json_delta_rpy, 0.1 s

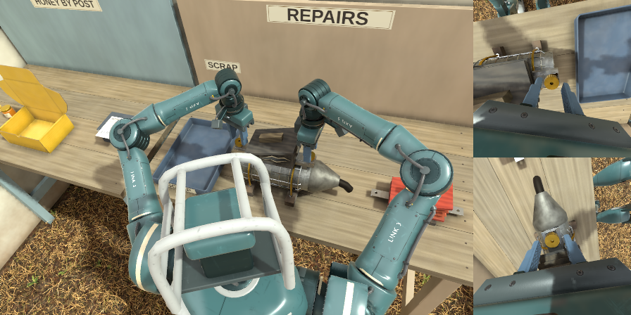R 454 -68 188, -1 1 -100, -99 12 1, 46. L 462 157 188, -1 -1 -100, 40 92 -1, 38. Base. Camera -171 -165 921, 57 31 -76, 33 -93 -13

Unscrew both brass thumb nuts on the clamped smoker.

{"right": {"position": {"x": -0.2, "y": -0.5, "z": -3.7}}, "left": {"position": {"x": 0.1, "y": 0.5, "z": -3.7}}}
